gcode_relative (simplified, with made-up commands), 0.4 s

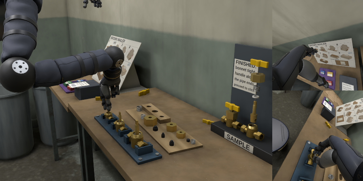R 223 -402 66, -4 -8 -100, 69 72 -8, 6, tips 15 35 124, 24 54 125, 6 57 126, -10 42 58, -21 41 53. L 580 -94 427, 0 0 -100, -100 0 0, 96, tips 15 12 123, 21 -106 124, 4 -106 125, -13 -107 122, -28 -104 102. Base. Camera -624 -1000 448, 83 47 -30, 48 -88 -3

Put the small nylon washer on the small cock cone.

T1 G91 G1 X-1.3 Y-2.2 Z-2.7 A3.6 B-2.4 C0.0 S0.0
